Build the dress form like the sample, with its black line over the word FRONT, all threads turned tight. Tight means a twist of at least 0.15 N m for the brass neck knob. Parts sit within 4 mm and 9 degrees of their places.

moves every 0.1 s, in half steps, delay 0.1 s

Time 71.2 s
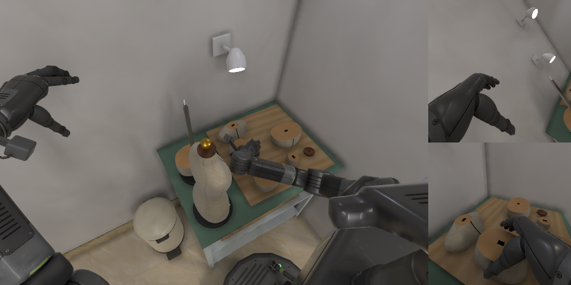C553 R527710402475582552583491554096t515486622i521608624m504608624r487609621l472604602e592689346 L420581339509582557488557419096t515512623i521394624m504394625r487393622l472396602e443610250

hold
hold
hold
Rt500507502i500493502m500495501r500494501l500495503
Rt500513502i500488502m500489501r500489501l500491505
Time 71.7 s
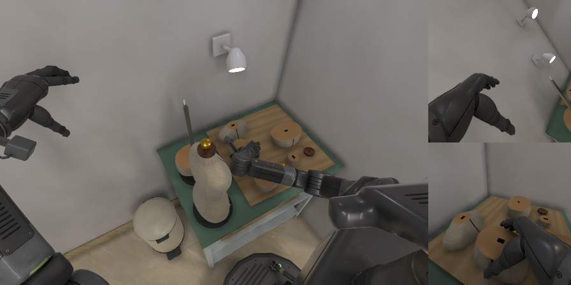C553 R527712402475582552583491554096t515486622i521607624m504608624r487609621l472604602e593690346 L420581339509582557488557419096t515512623i521394624m504394625r487393622l472396602e443610250

Ri500489501m500489501r500489501l500490505
Rt499504501i500491500m500489500r500489500l500490504
Rt499502500i500499500m500499500r500494500l500498501
Rt500517502i500495501m500498500r500499500
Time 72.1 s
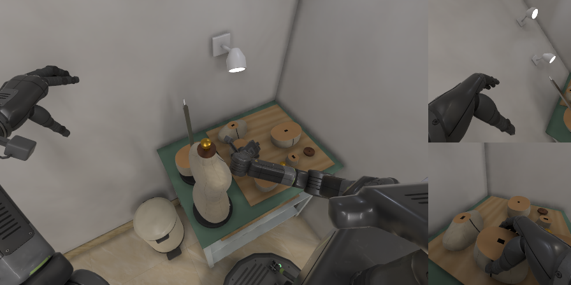C553 R527712402475582552583491554089t515493624i521596625m504597625r487596621l472592608e593690346 L420581339509582557488557419096t515512623i521394624m504394625r487393622l472396602e443610250

Rt501534501i499489502m500496500r500498500
Rt501542499i499482502m500491500r501496501
Rt501538499i499480502r501494501
Rt500537498i499478501m501488500r501493501l500499500
Rr501494501
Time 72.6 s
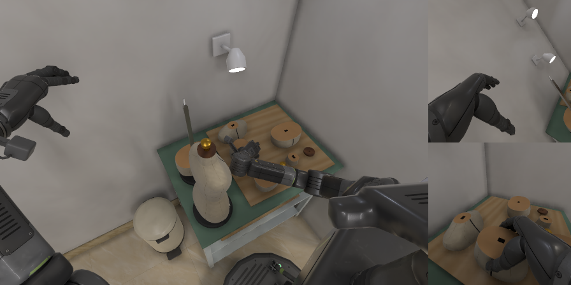C553 R527712402475582552583491554085t516498625i521598625m503599625r487598621l472594607e593690346 L420581339509582557488557419096t515512623i521394624m504394625r487393622l472396602e443610250

hold
hold
R500480498
R500462498
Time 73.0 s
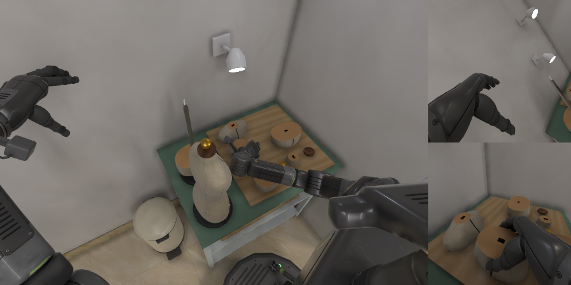C553 R527712402475582552583491554085t516498625i521597625m504599625r487598622l472593607e593690346 L420581339509582557488557419096t515512623i521394624m504394625r487393622l472396602e443610250

R502452500
R502456500e495488516
R502472500e497490514
hold
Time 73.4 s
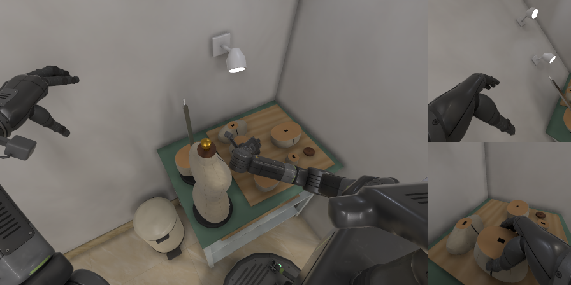C553 R527704402475582552583491554085t516498625i521597625m504599625r487598622l472593607e592688348 L420581339509582557488557419096t515512623i521394624m504394625r487393622l472396602e443610250

R500496498
hold
R502492500500498500500
R505472508500484500500
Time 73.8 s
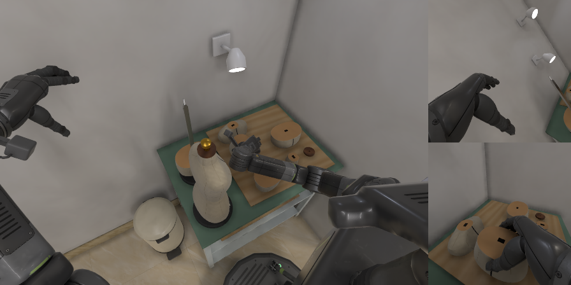C553 R527703402475582552583491554085t516498625i521597625m504599625r487598622l472593607e591688349 L420581339509582557488557419096t515512623i521394624m504394625r487393622l472396602e443610250

R509446521500470500500
R512422529500456500500
R514406533498448500500e569450547
R514398531500444500500e573442547
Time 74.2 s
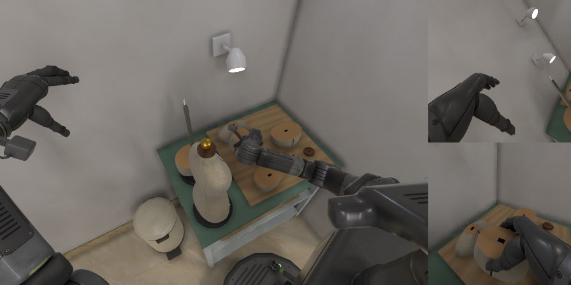C553 R528694406466582546571491569085t516498625i521597625m504599625r487598622l472593607e599684353 L420581339509582557488557419096t515512623i521394624m504394625r487393622l472396602e443610250

R514388529500444500500e571436545
R515384521500446500500e564434538
R517374515500448500500e558428536
R520372507500450500500
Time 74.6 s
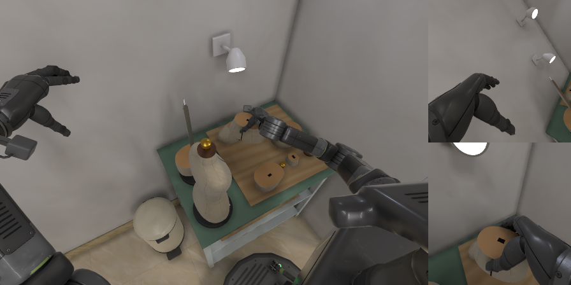C553 R530672411451582529539491592085t516498625i521597625m504599625r487598622l472593607e613671363 L420581339509582557488557419096t515512623i521394624m504394625r487393622l472396602e443610250

R520372501500454500500
R518376493500460500500
R519376487500466500500
R521374479500470500500
